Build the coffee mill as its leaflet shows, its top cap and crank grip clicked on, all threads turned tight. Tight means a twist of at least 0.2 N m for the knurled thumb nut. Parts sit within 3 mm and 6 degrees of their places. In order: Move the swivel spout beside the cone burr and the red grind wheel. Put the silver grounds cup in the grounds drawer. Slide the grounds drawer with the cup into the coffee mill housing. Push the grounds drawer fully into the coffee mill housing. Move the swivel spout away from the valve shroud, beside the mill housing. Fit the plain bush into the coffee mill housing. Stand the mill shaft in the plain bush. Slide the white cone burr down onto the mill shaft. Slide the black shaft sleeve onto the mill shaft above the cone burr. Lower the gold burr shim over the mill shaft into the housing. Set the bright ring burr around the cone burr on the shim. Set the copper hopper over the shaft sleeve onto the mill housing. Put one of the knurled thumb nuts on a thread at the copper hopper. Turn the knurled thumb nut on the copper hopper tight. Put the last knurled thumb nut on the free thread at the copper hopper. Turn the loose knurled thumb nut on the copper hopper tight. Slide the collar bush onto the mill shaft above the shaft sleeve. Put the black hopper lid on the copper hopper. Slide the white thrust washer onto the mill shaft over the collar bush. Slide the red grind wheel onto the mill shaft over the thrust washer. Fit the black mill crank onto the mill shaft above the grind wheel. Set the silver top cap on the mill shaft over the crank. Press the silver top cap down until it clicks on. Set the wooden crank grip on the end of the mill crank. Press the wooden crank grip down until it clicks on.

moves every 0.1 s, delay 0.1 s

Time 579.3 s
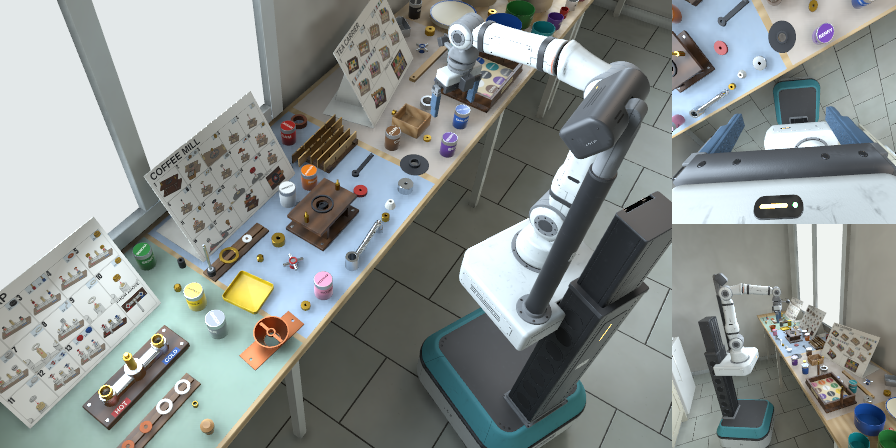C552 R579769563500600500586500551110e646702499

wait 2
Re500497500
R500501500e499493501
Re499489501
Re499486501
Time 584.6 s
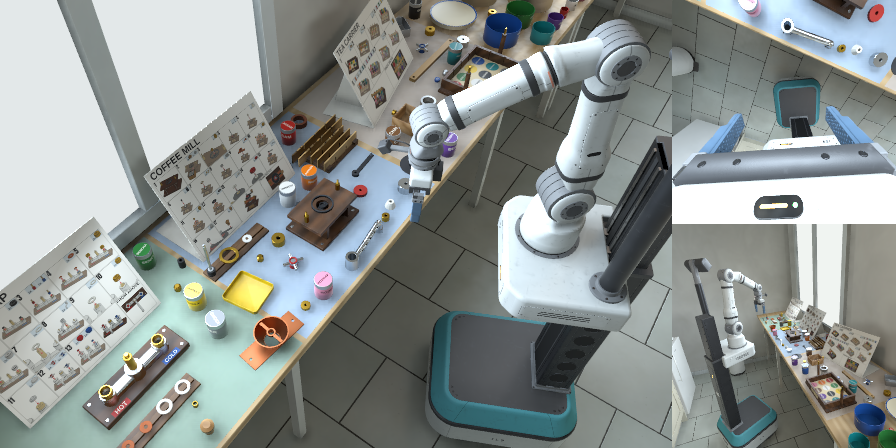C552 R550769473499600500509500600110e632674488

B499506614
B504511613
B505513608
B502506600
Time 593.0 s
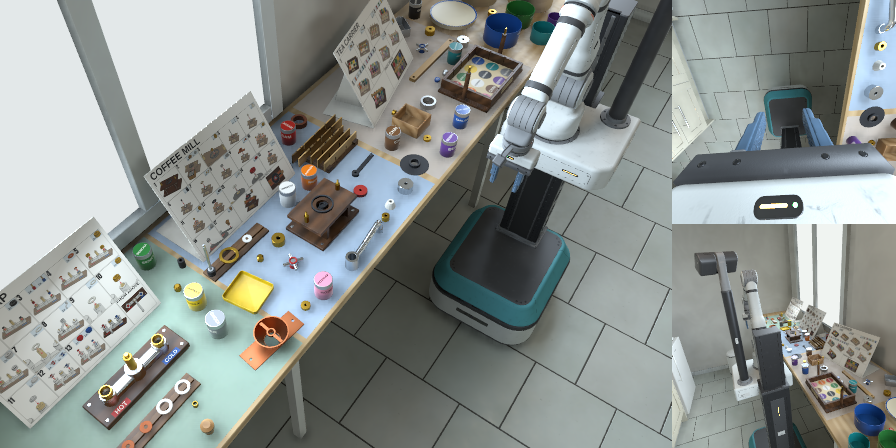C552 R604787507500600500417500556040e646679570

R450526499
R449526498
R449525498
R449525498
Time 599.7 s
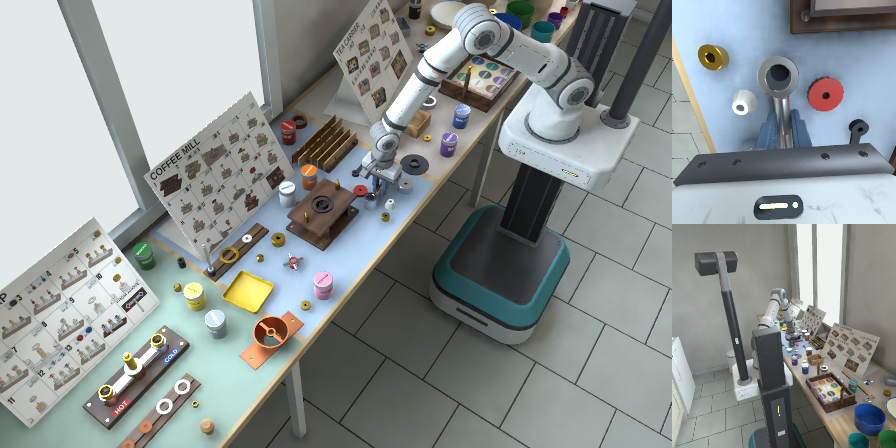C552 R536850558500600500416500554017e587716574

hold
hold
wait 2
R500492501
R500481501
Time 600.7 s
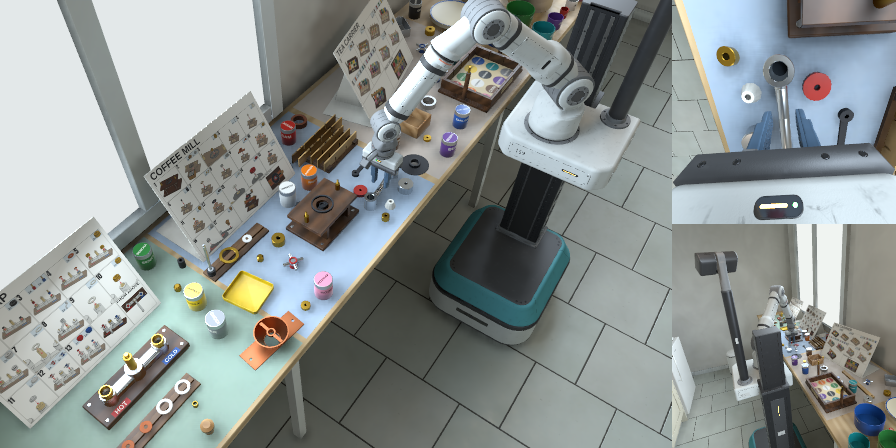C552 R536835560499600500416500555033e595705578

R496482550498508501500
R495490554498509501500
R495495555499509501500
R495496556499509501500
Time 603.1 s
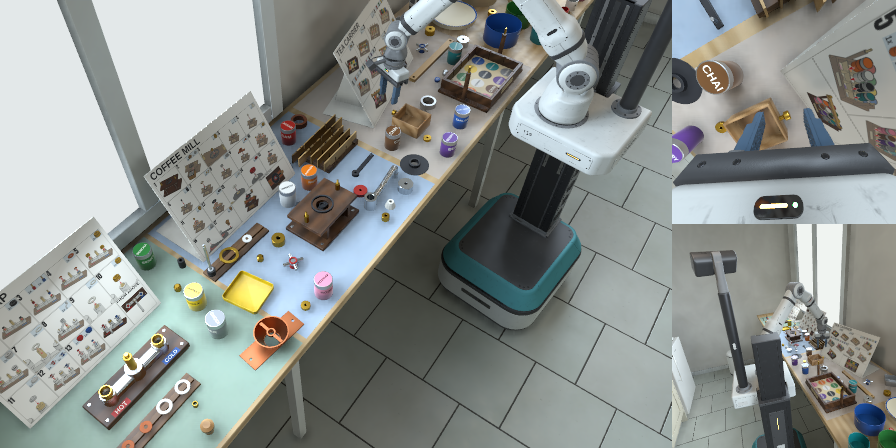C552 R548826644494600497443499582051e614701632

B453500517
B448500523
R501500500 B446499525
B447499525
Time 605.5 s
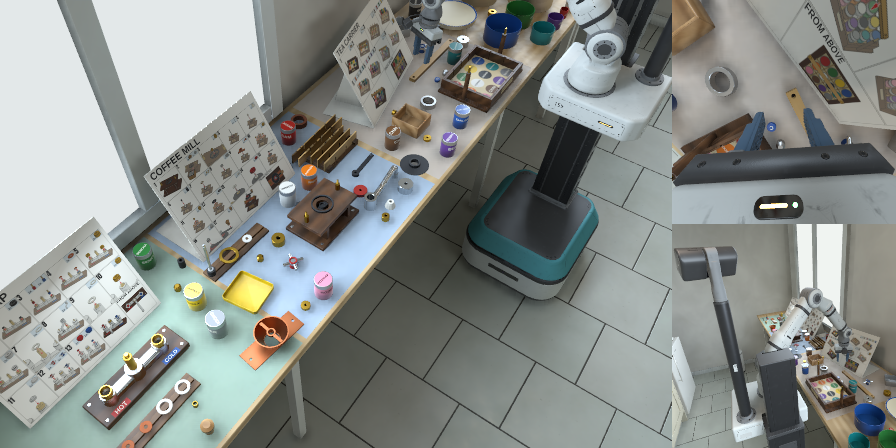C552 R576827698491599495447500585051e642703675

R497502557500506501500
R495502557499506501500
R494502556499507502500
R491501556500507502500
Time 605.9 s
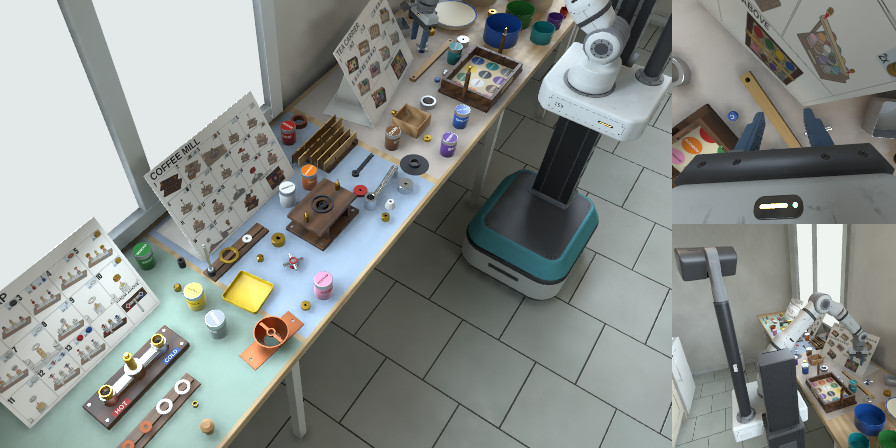C552 R575827721489599494455500589051e642709687

R489501555500507502500
R487501555500506501500
R486502554500506501500
R485501554500507502500
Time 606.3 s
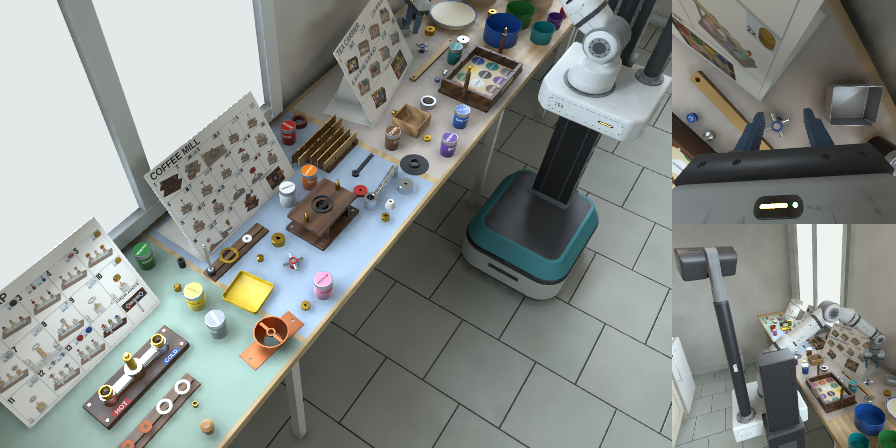C552 R569828747487599495465500594051e640723702

R485502554500507502500
R485504553500506502500
R486509549500506502500
R490512534
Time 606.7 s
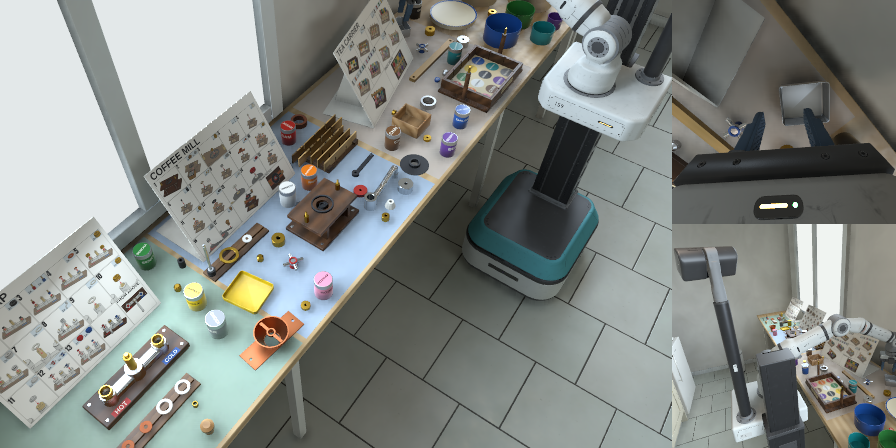C552 R563830768484599495474501596051e638743713

R494513518501502501500
R497508507
hold
hold
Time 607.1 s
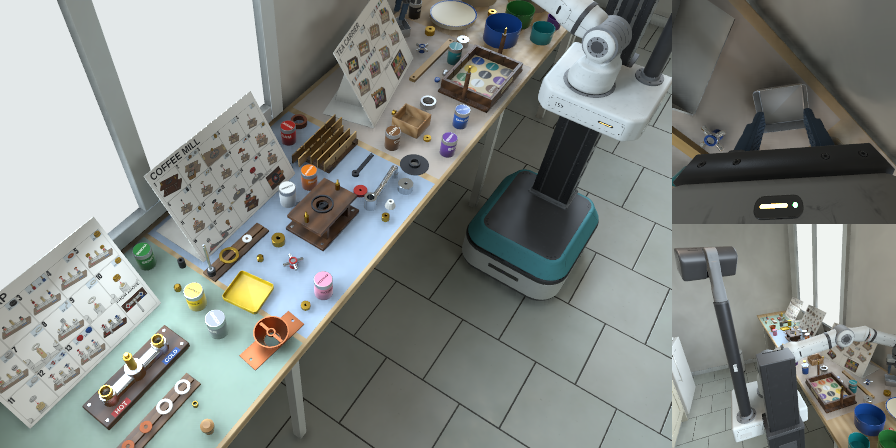C552 R561834773483599496475500597051e637751716

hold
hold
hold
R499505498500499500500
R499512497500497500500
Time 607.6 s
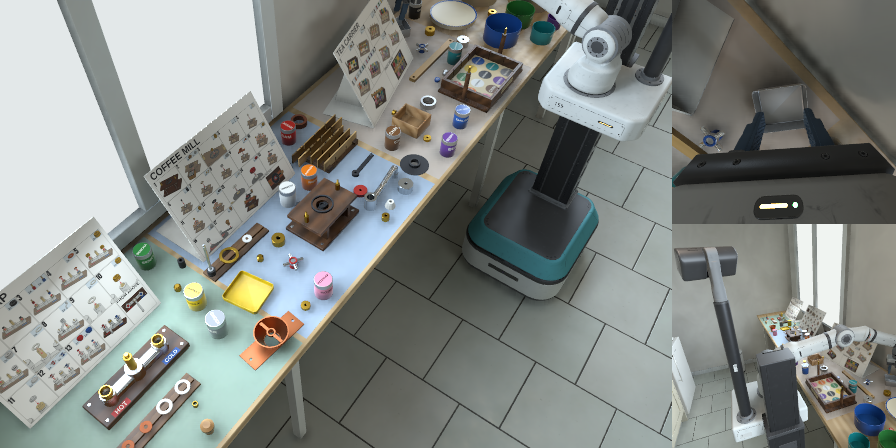C552 R561834773483599496475500597051e637751716

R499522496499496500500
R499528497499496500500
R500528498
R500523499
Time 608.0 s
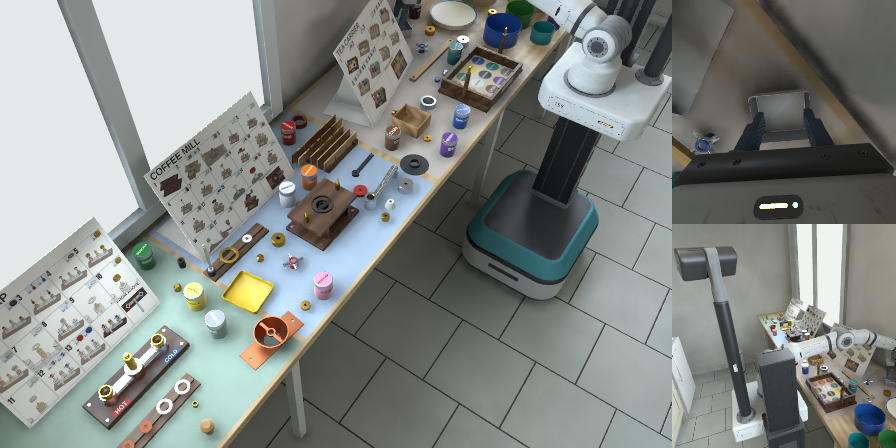C552 R561843772484598494470501596051e636757716

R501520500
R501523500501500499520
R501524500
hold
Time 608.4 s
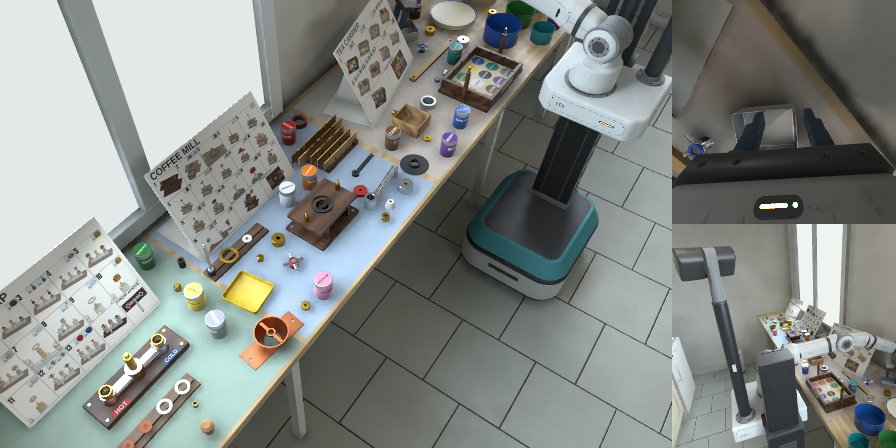C552 R561844772482598494470501595051e636758717

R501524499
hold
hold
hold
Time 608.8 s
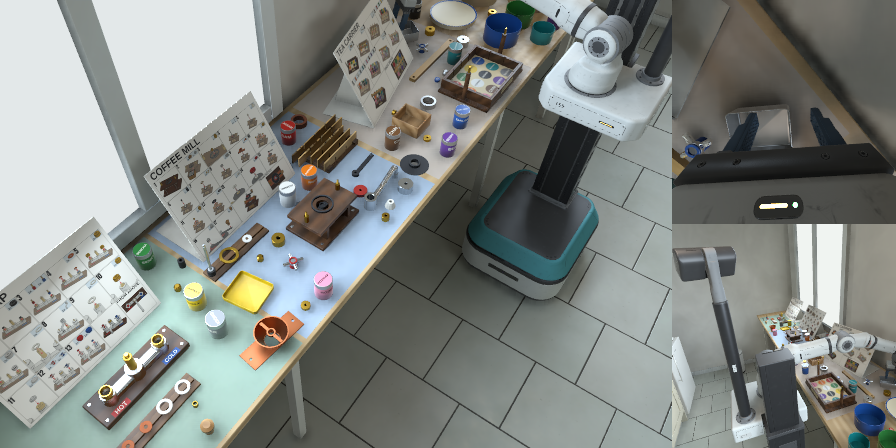C552 R560844773481598493471501596070e637759717

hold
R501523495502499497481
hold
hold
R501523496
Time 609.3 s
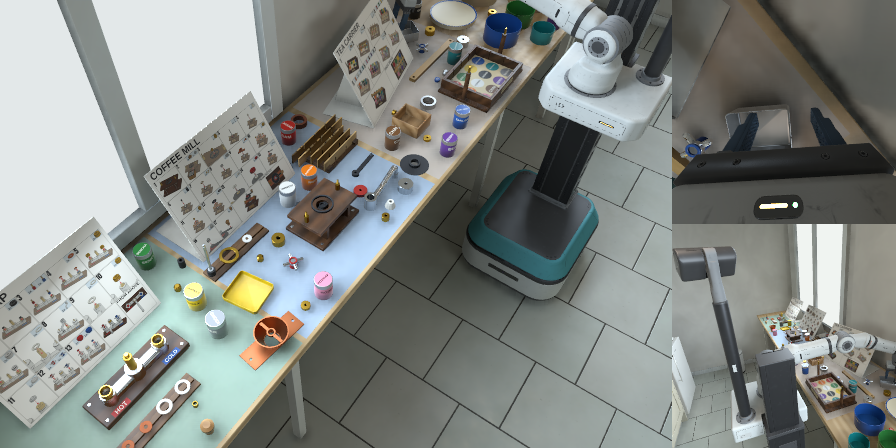C552 R561844773481598493470501595069e637760717

hold
hold
R499519503
R499512503
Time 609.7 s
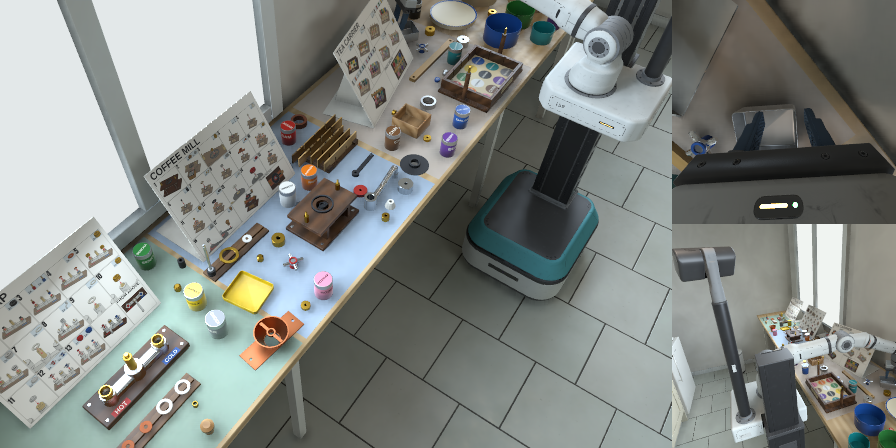C552 R561844771482598491469503595052e636759717

R499500504
R499484504
R499472502
R500470500
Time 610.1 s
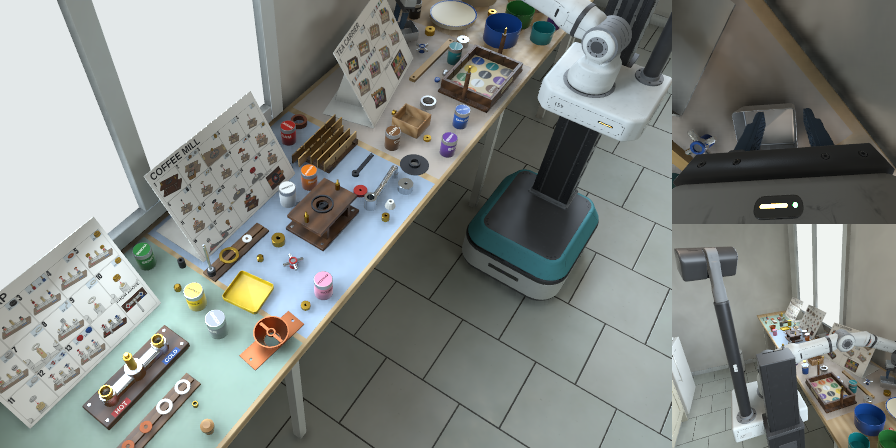C552 R561842772484598493469502595051e636757716

R500482500
R499493501
hold
hold
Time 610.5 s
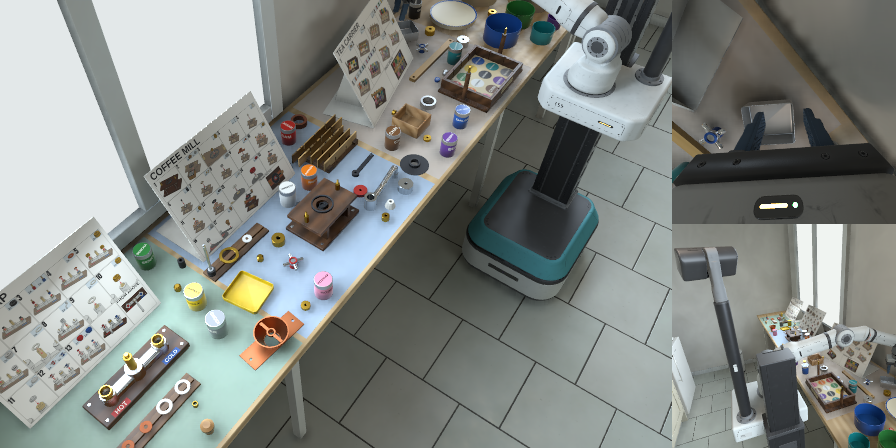C552 R561833772483598495470500595051e637751715

hold
R504499498501501498500
R510497495501501495500
R516495491503501491500
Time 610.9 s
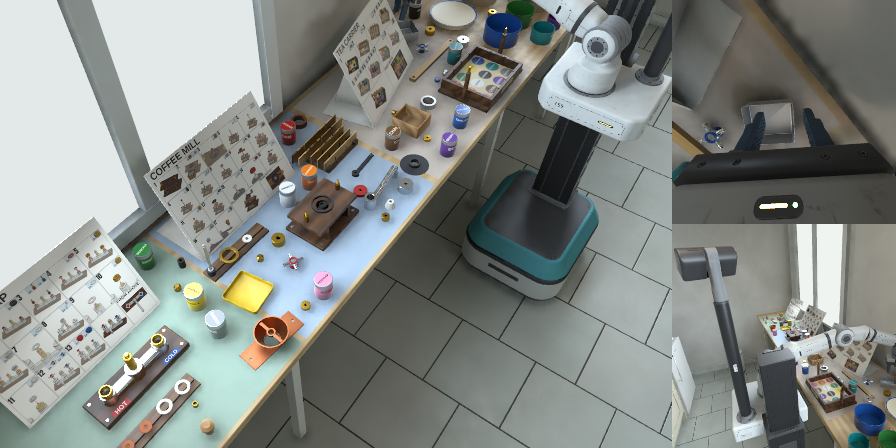C552 R562833771485599496470500596051e637748714

R520496488504500489500
R517501489503500491500
R511507493501501494500
R505508498
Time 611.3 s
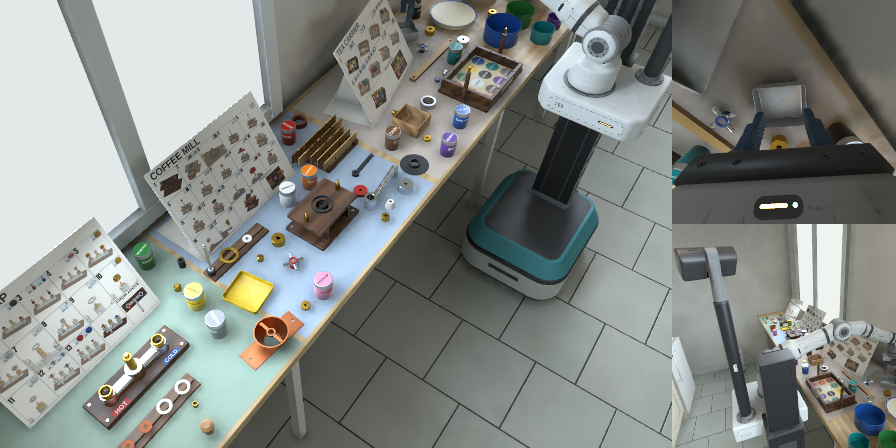C552 R568832767497600500471499596051e637742711

R502504500500500498500
hold
hold
R499506500
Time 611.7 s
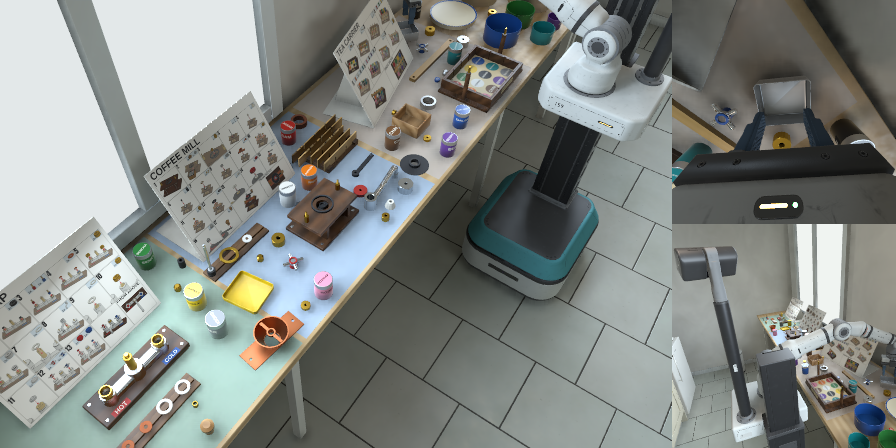C552 R570834767500600500471500596051e636743711

R498512499
R498522499500499501500
R499529499
R500529499
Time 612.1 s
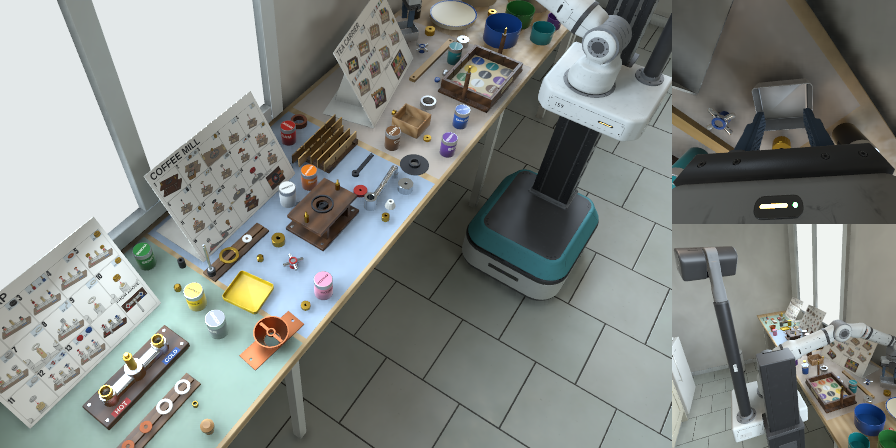C552 R569838767500600500471500596051e636746712

R500523500
R500515500
R500511500500500500520
hold
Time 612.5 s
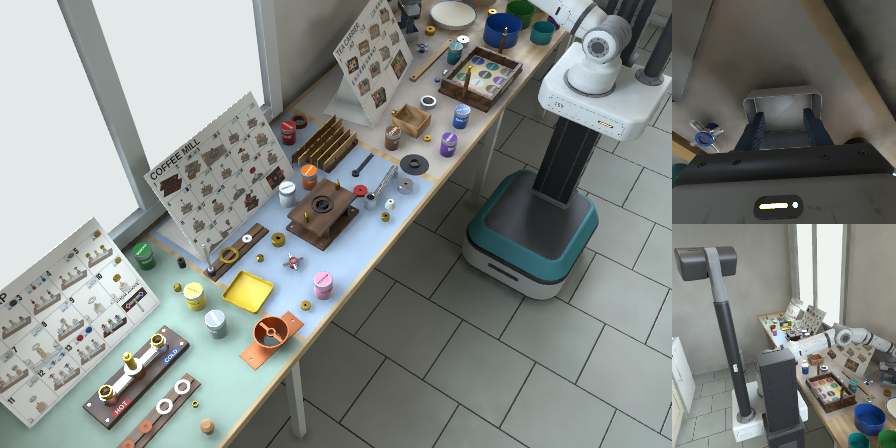C552 R569849767499600500470500596051e634752713

R500502500
hold
hold
hold
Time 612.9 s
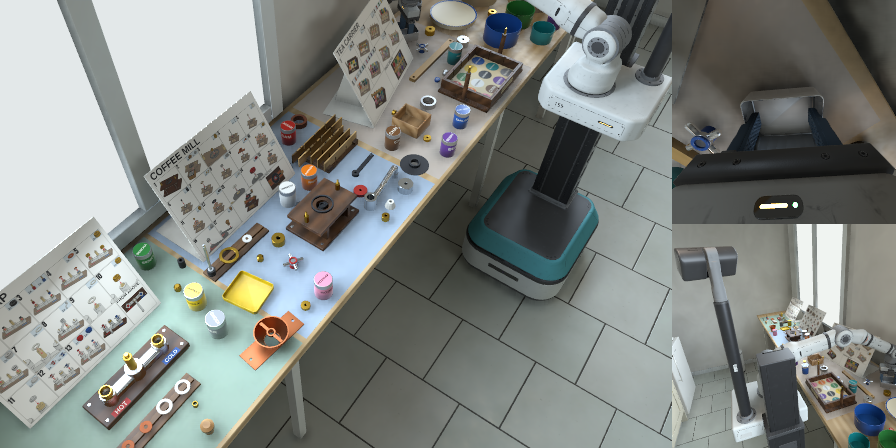C552 R569850767499600500470500595063e634753713

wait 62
R500491500
R500481499
R500465498
R502454493500499500500
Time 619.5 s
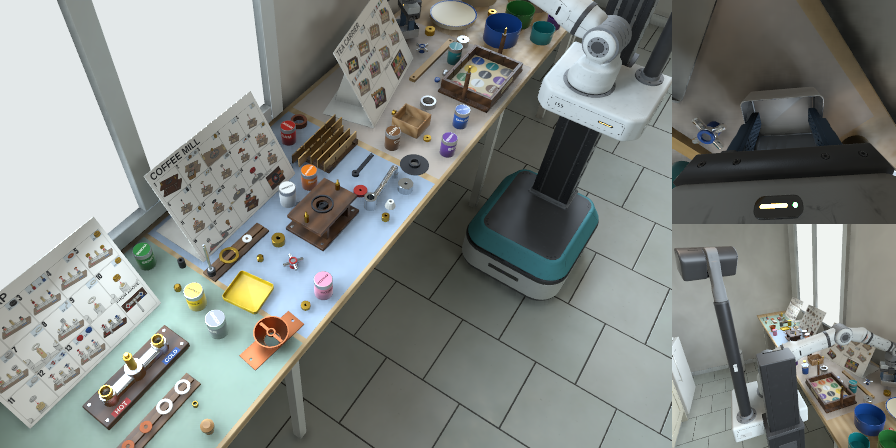C552 R569843766499600500470500596063e635748712

R504451482500497500500
R507457468500496500500
R509468456500494499500
R510478450500493499500
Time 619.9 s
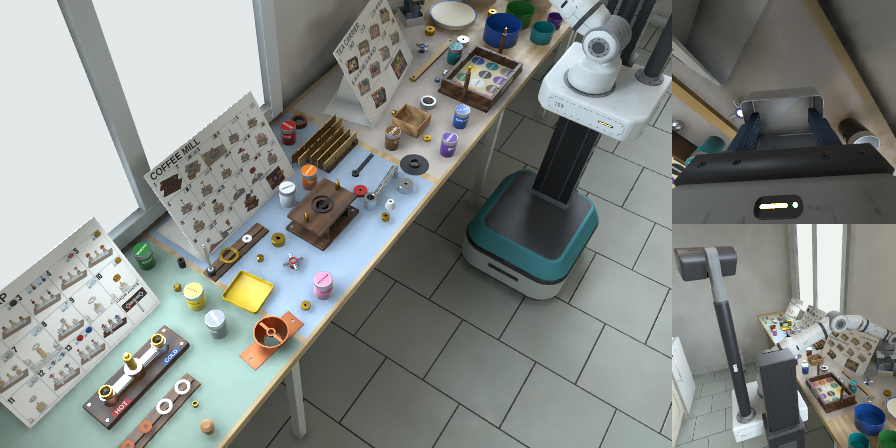C552 R571827757499600500466499594063e638733707

R510486446500492500500
R509489444500493500500
R506491443500493500500
R502494443499492500500
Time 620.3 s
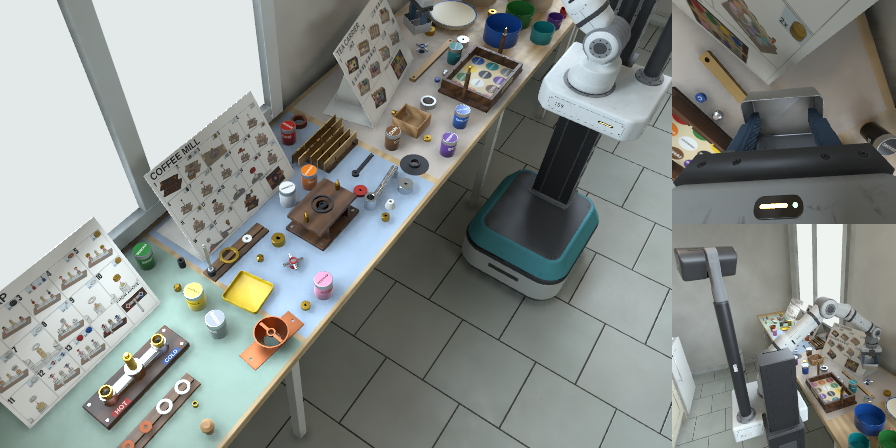C552 R576821732499600501455499590063e642712691

R498496443499492500500
R496497443500492499500
R495498443500492499500
R493500443499492500500
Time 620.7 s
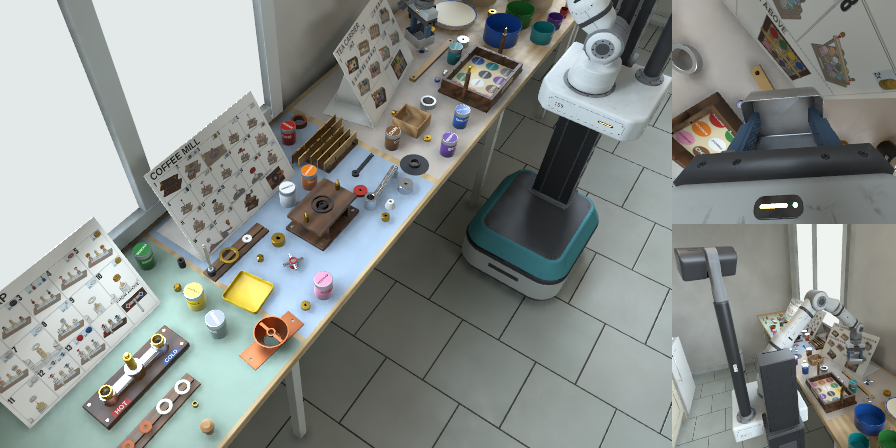C552 R575819709500600501445499584063e642705679

R492501444499492500500
R490502444500492500500
R489502443500493500500
R489502443499493500500
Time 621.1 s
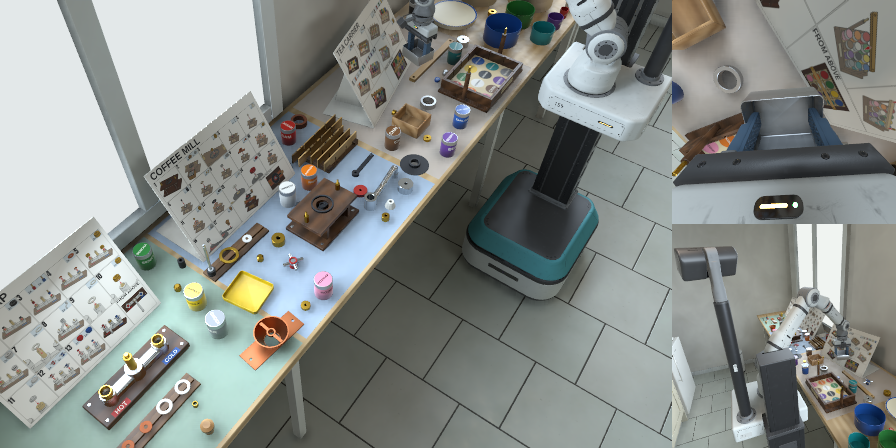C552 R572820688499600501437499578063e641703670

R488502444499493500500
R488503445500492500500
R488504444500492500500
R488503444500492500500
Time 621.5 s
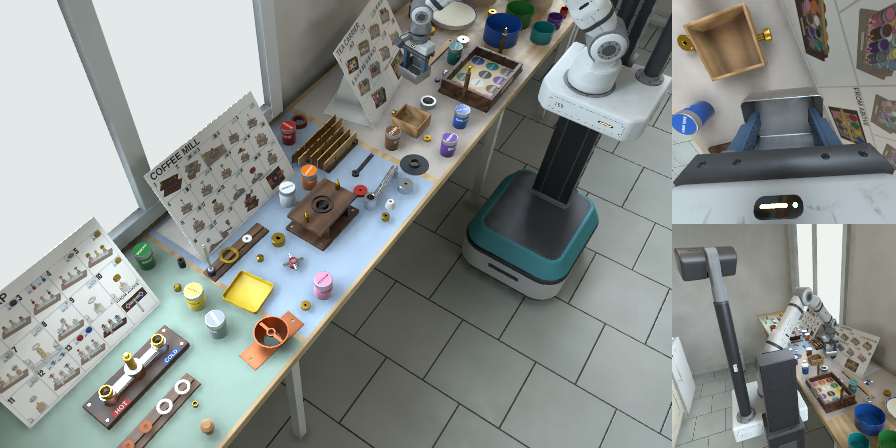C552 R567822662500600501428499570063e637704656

R488503444499492500500
R488504445499493500500
R488506446499493500500
R490509450500493500500
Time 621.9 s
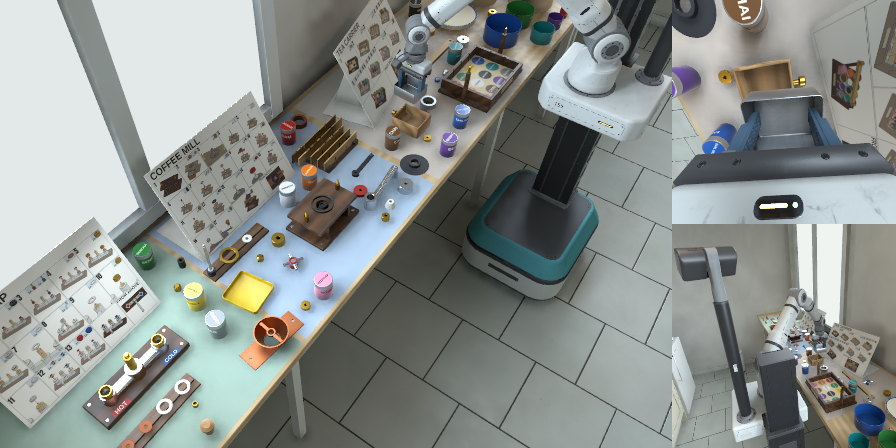C552 R562823639500600500421500562063e634707645

R493513465500495500500
R496514482
R499510494
hold
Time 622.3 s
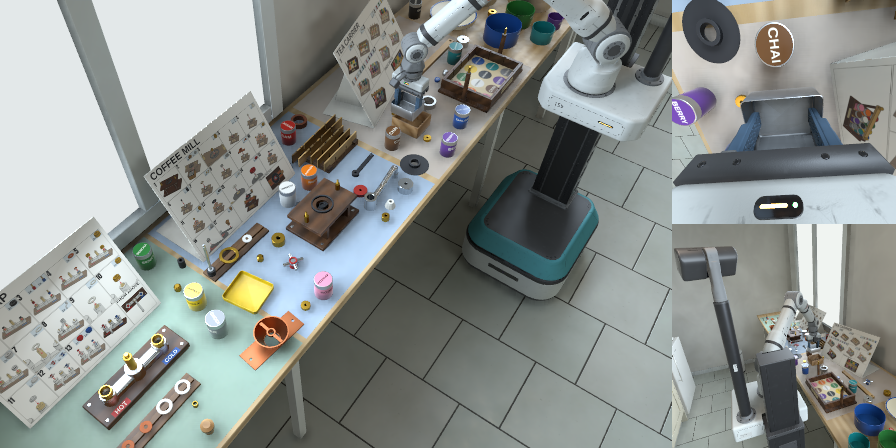C552 R560829629500600500419500558063e631711639

hold
R500499501
hold
hold
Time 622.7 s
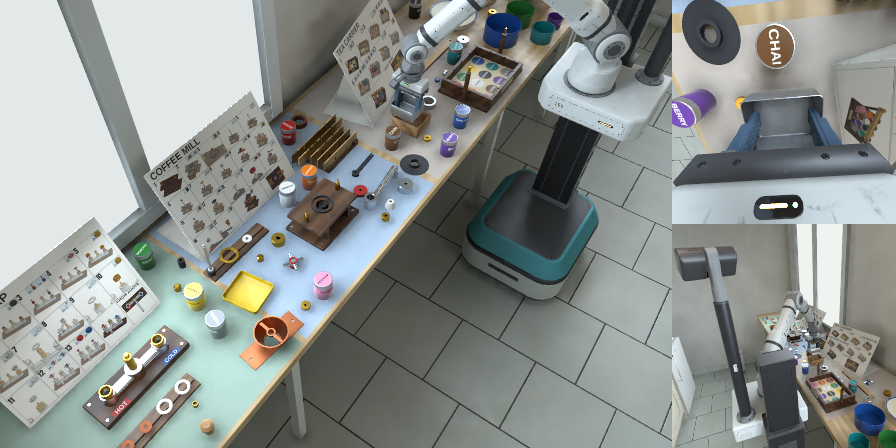C552 R560829629500600500419500558063e631711639

hold
R500499501
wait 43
R504501504500499501500
R508504509
R512506513
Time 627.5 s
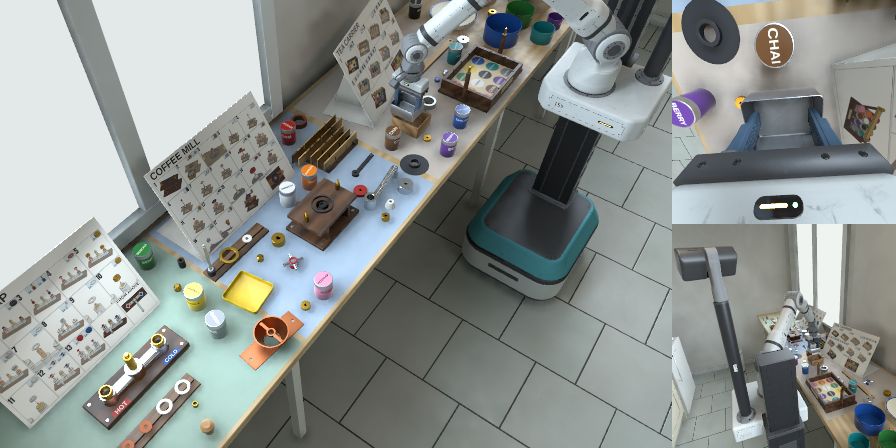C552 R561829630499600500418499558063e631710640

R513509514499499500500
R510514511
R506517507
R502515502
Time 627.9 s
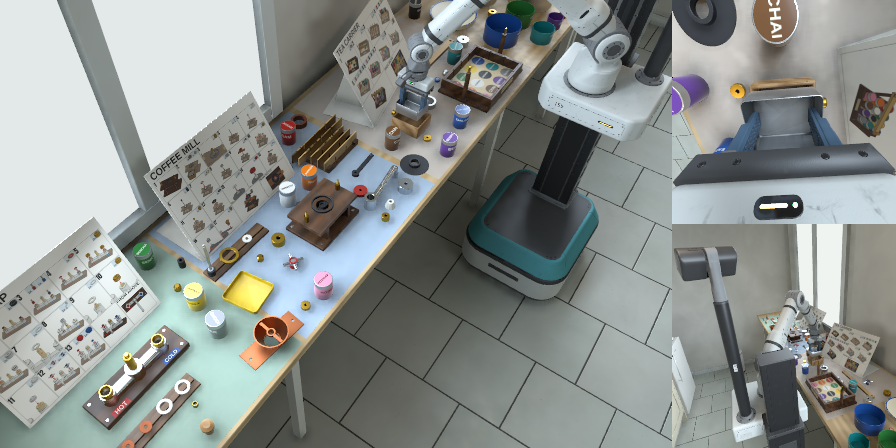C552 R565833635499600499418500557063e632710642

R501511500
R501508500
R501507501
R500506500
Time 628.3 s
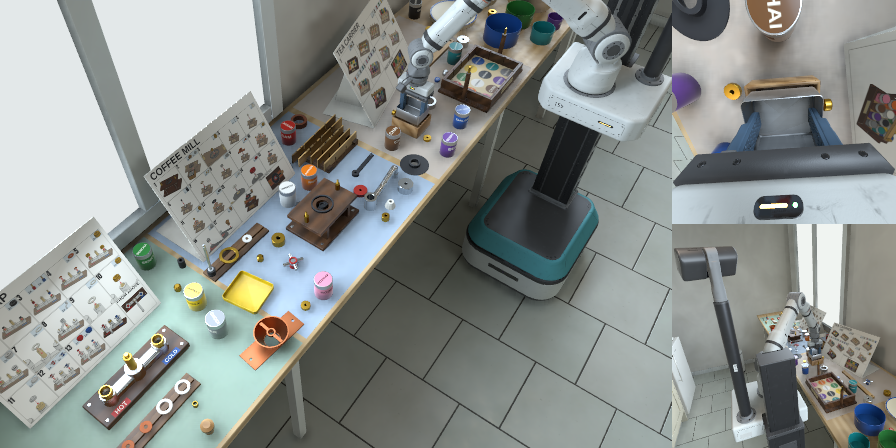C552 R566838636499600499418500557063e629712642

R500505500
hold
hold
hold
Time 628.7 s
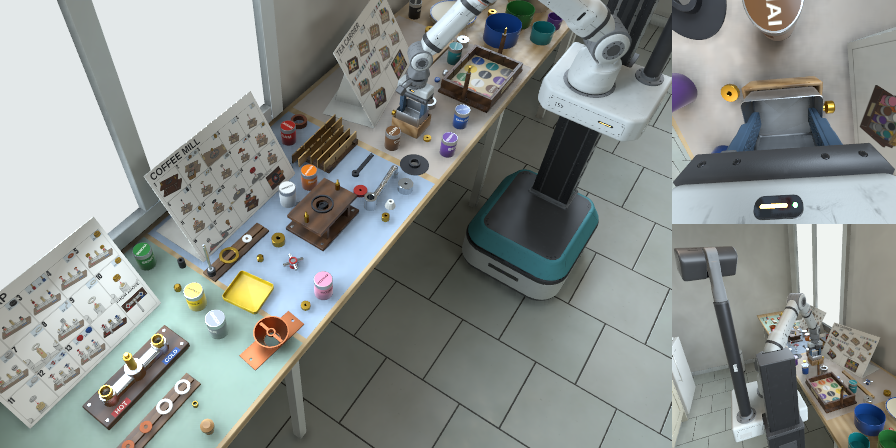C552 R565840636499600499418500557063e629714642

R500500500
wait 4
R500501500
R500506500
R500513500
R500517500
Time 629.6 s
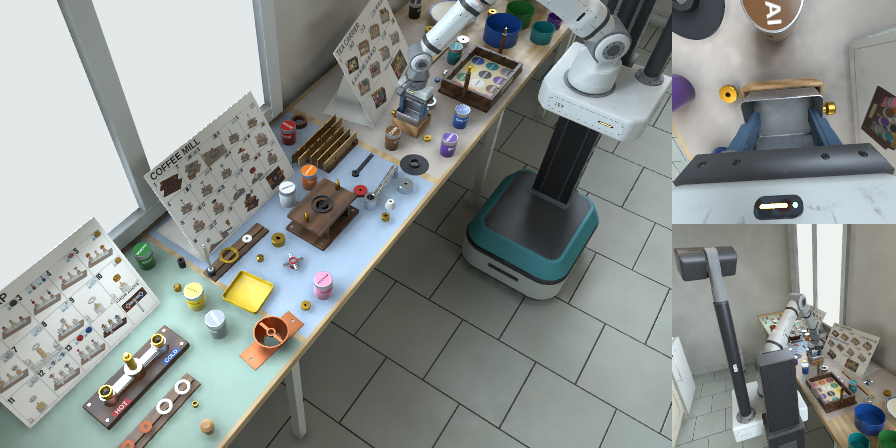C552 R565843636499600499418500557063e627715642

R500516500
R500513500
R500509500
hold
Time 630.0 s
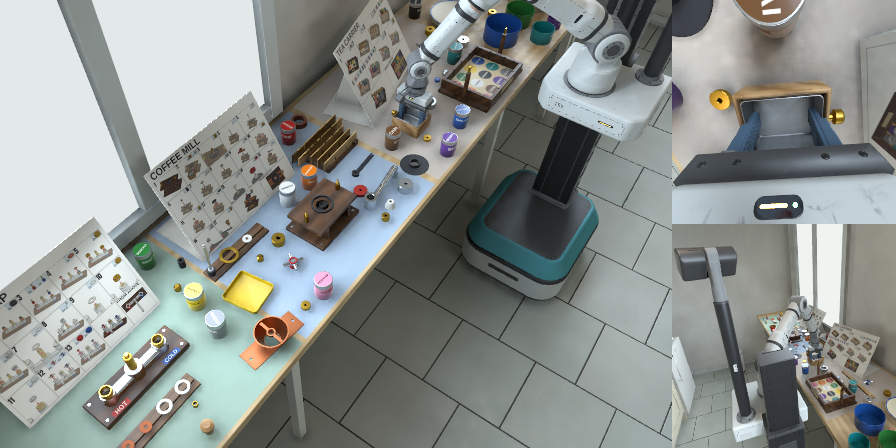C552 R565848636499600499418500557063e625718642

hold
hold
R500503500500500501490
R500503500500500501490
R500503500500500500490
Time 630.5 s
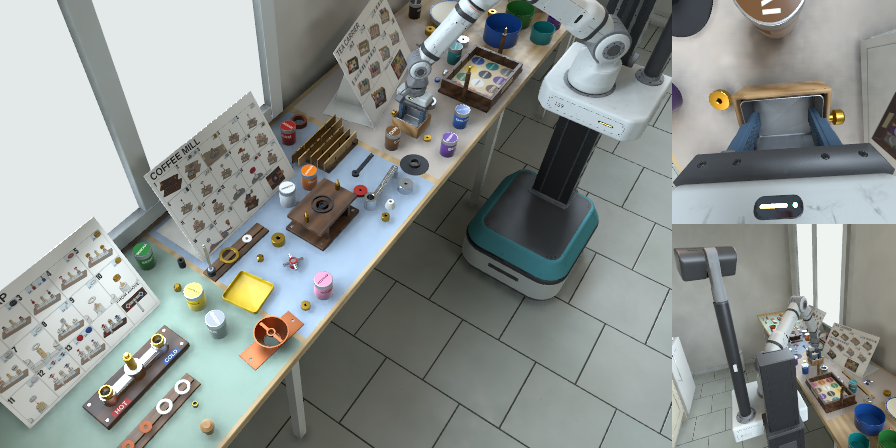C552 R565848636499600499418500557061e625719642

R500503500500500500495
hold
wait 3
R500501501
R499500501501500501500
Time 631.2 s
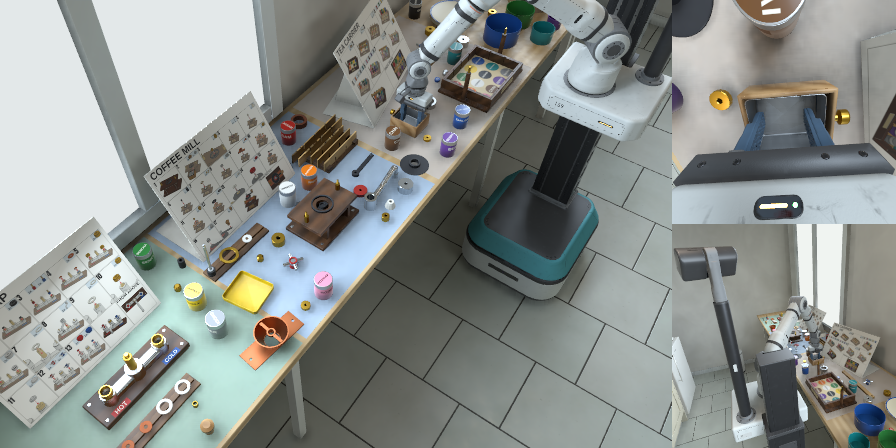C552 R565848635499600499418500557051e625719642

R498499502501501501500
R498498502500501501520
R498498502500501501500
hold
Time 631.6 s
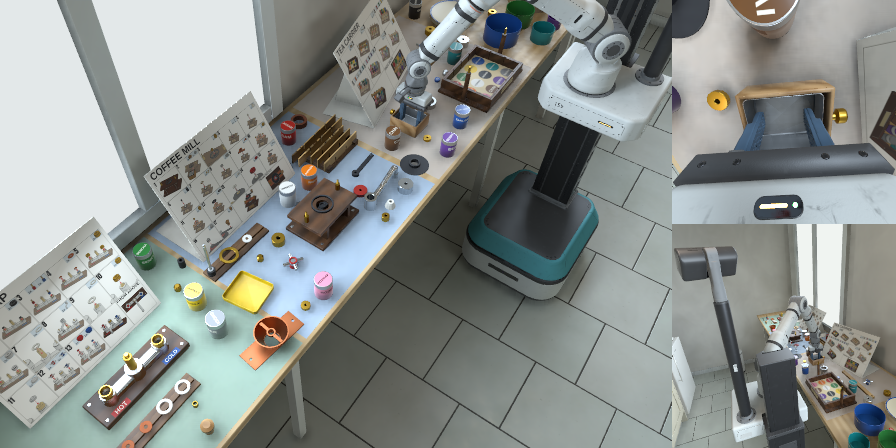C552 R565848636499600499418499558052e625719642

hold
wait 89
R500499501
R500499501500500499500
R500499502
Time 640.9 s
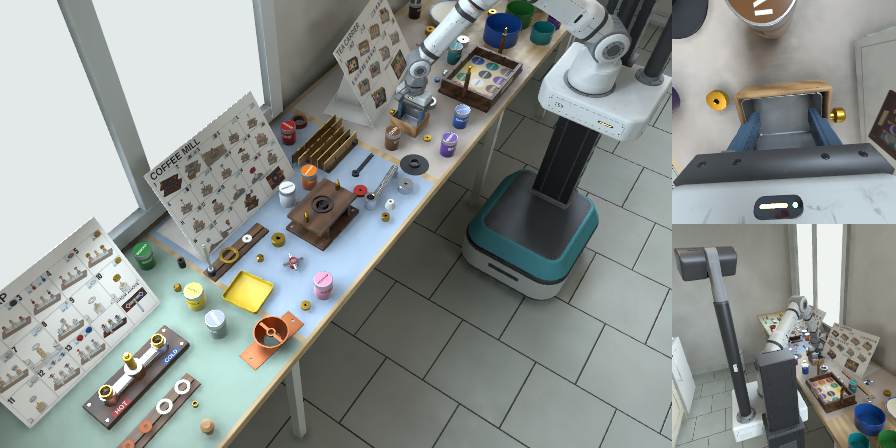C552 R565848636498600499418499558063e625718643

R500500502
hold
R500500500500500500490
R500500500500500500490
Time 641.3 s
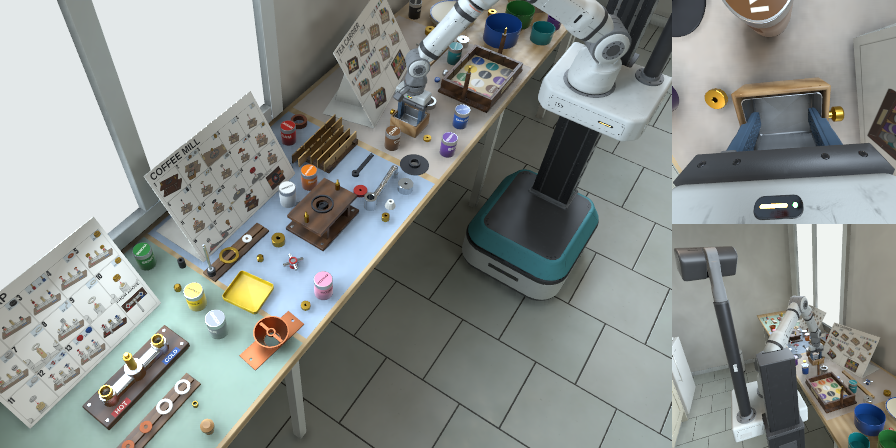C552 R564848637499600499418500558063e625719643

R500500500500500500490
hold
hold
hold
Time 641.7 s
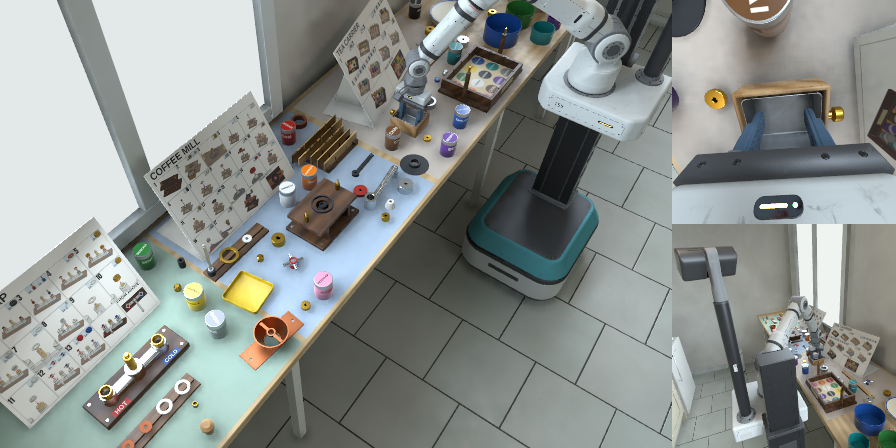C552 R564848637499600499418500558052e625719643

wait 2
R500492500
R500483500
R500471500500496500500
R499465501500492500540
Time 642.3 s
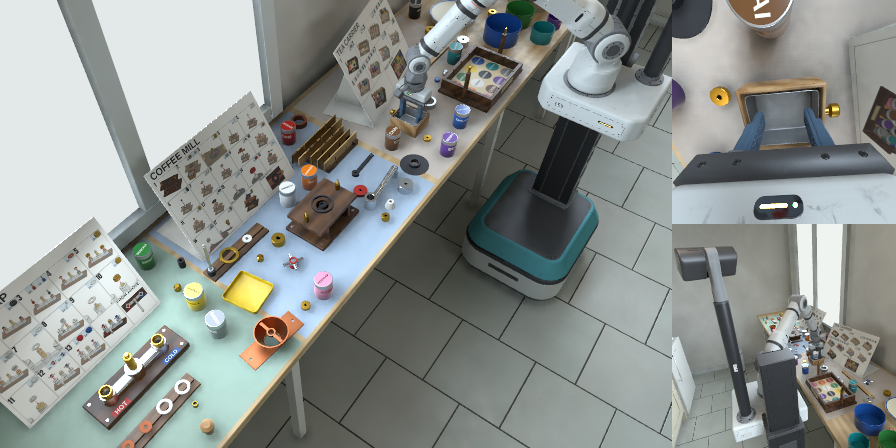C552 R564843637499600499418500558052e626717643

R498470502500487500540
R497482503500484500540
R496492503500482500540
R496496502500481500538
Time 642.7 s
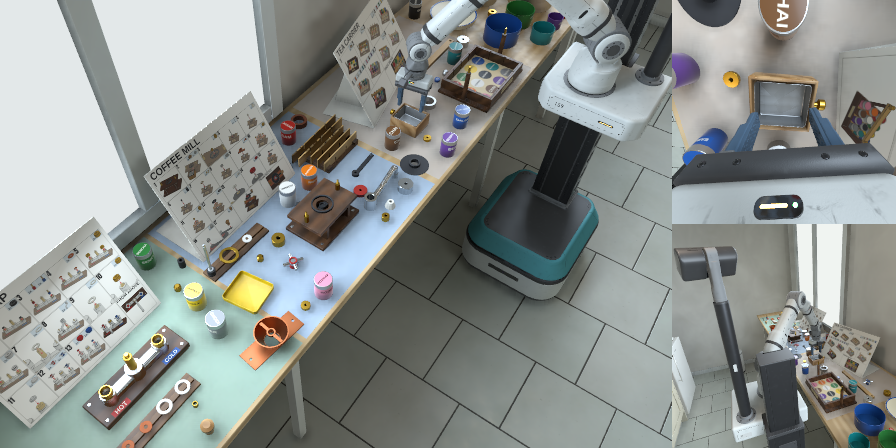C552 R563833638499600499407499538075e631710644

R497497502500481500500
R498498502500481500500
R497498503500482500500
R497498503500482500500
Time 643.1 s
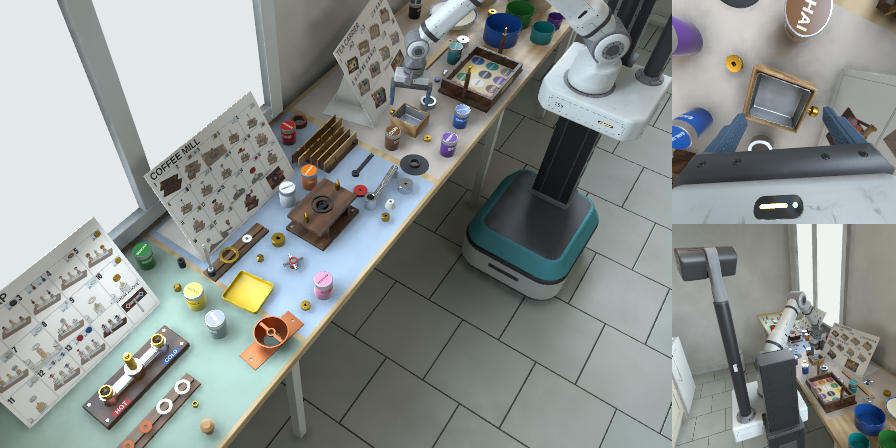C552 R562832639499600499401500511104e631711645

R497498503501481500500
R497498502501481500500
R497497502500481500500
R497497502500482500500
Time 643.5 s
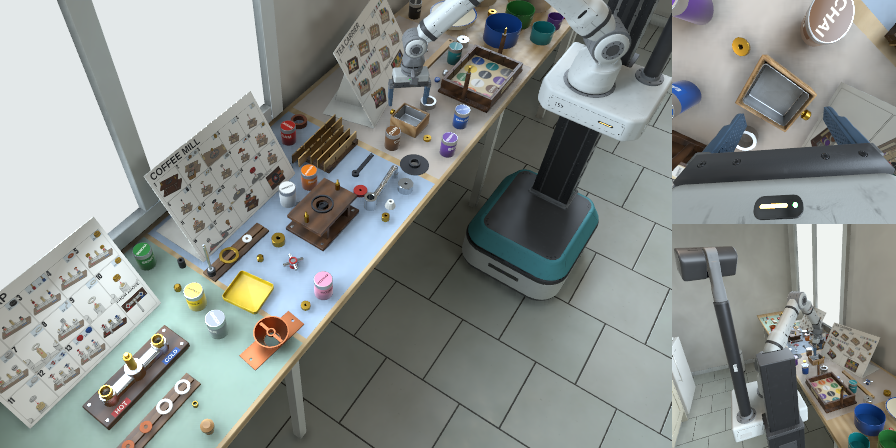C552 R561831640500600500401500488104e630711645

R497498503500482500500
R497498502500481500500
R496498503500481500500
R497497503501482500500
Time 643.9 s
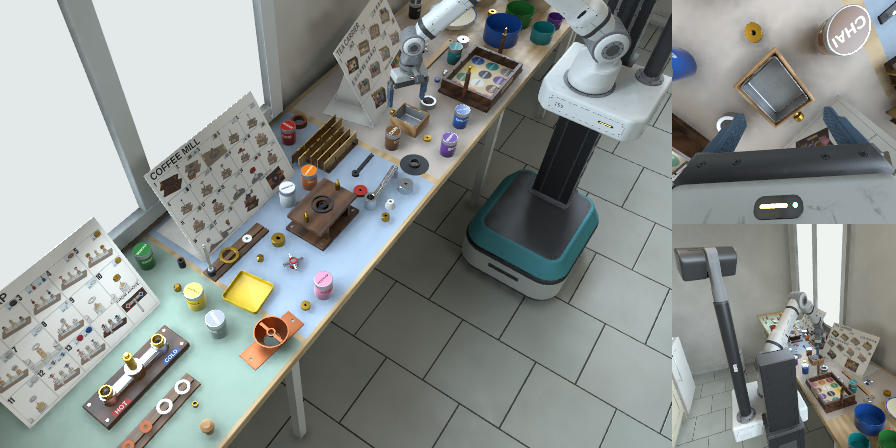C552 R559830641500600499409500458104e630712645

R497498503501482500500
R497498502500481500500
R497498502500481500500
R497499503500482500500
